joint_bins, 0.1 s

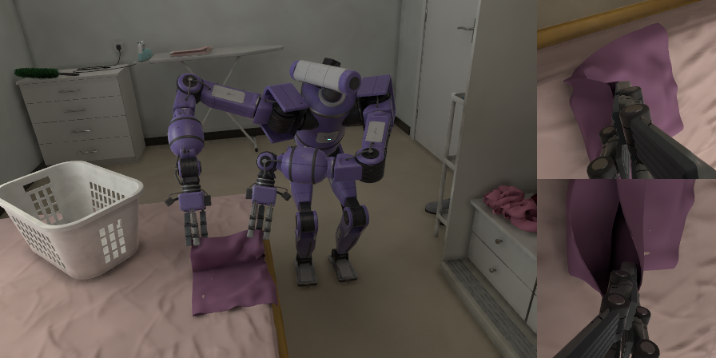R joints 106 132 -102 116 95 -25 -81, 502 -540 601, 44 0 -90, 90 0 44, 0. L joints 122 9 -78 94 47 -88 19, 503 -328 602, 41 -23 -88, 91 0 42, 0. Torso joints 128. Camera 1687 -348 1375, -90 5 -43, 9 99 -7

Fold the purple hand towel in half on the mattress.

132 125 135 123 132 120 127 0 133 131 131 124 131 129 121 1 129
